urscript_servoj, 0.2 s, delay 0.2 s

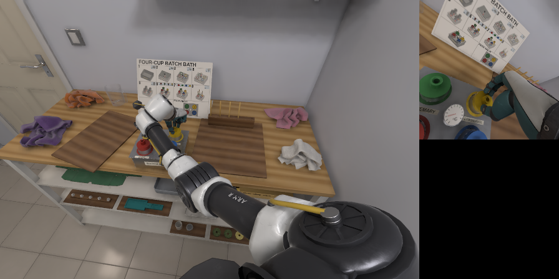R joints 48 0 50 -31 -73 55, 662 -317 133, 5 -2 -100, 61 -79 5, 26, tips 15 23 124, 24 64 125, 7 64 125, -10 43 57, -22 42 51. Torso joints 450. Base. Head -37 45. Camera 58 -53 695, 57 -43 -70, -60 -80 0
servoj([0.8332, 0.0054, 0.8734, -0.5395, -1.2658, 0.9657])
rq_move(186)
set_thumb([0.015, 0.023, 0.124])
set_index([0.024, 0.064, 0.125])
set_middle([0.007, 0.064, 0.125])
set_ring([-0.010, 0.043, 0.057])
set_little([-0.022, 0.042, 0.051])
set_torso([0.450])
set_base([0.000, 0.000, 0.0000])
set_head([-0.6481, 0.7790])

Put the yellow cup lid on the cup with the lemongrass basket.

servoj([0.8380, 0.0046, 0.9067, -0.5351, -1.2982, 0.9460])
rq_move(156)
set_thumb([0.015, 0.020, 0.124])
set_index([0.024, 0.071, 0.125])
set_middle([0.007, 0.071, 0.125])
set_ring([-0.010, 0.040, 0.064])
set_little([-0.021, 0.039, 0.058])
set_base([0.000, 0.000, -0.0001])
